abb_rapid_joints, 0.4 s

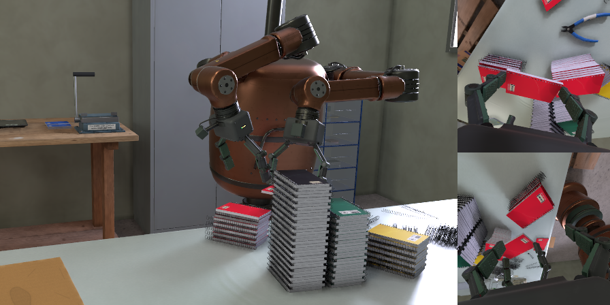R joints 128 3 130 112 70 93 -4, 532 -307 184, -11 39 -91, -97 -26 0, 138. L joints 98 23 -77 99 79 -71 43, 575 -194 151, 20 -28 -94, 82 58 0, 126. Torso joints 308. Camera 1805 -921 540, -90 39 -21, 39 92 3
T_ROB_R: MoveAbsJ [127.8,2.7,130.4,112.4,70.4,93.0,-3.9], vmax, fine, tool0;
T_ROB_R: g_MoveTo 137.9;
T_ROB_L: MoveAbsJ [98.1,23.5,-76.6,99.3,78.7,-71.4,43.4], vmax, fine, tool0;
T_ROB_L: g_MoveTo 125.7;
Set_torso [308.1];

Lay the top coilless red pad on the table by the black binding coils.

T_ROB_R: g_MoveTo 138.0;
T_ROB_L: MoveAbsJ [98.1,20.1,-74.9,100.4,81.9,-69.9,29.7], vmax, fine, tool0;
T_ROB_L: g_MoveTo 115.0;
